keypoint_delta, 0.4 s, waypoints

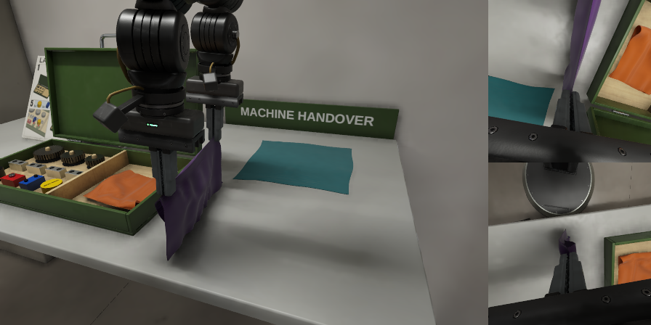R -126 230 413, -7 100 2, -97 -7 24, 2. L -70 230 639, -7 100 1, -97 -7 24, 3. Base. Camera 367, -1 42 91, 100 2 0

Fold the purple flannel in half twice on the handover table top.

R522509494504501498495501500 L522510495495500502504500500 B500500500
